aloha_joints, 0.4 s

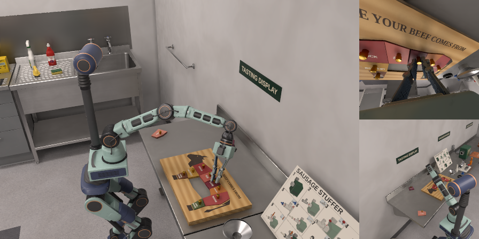R joints 9 60 -35 45 -2 88 104, 542 -362 59, -38 -39 -84, 71 -71 0, 15. Torso joints 266. Base. Camera 155 -1556 1142, 15 85 -50, 98 -19 -2
[0.164, 1.045, -0.617, 0.790, -0.031, 1.544, 1.813, 0.11, 0.266, 0.000, 0.000, 0.000]

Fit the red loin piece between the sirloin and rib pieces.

[0.171, 1.049, -0.613, 0.777, -0.027, 1.556, 1.807, 0.24, 0.266, 0.000, 0.000, 0.000]
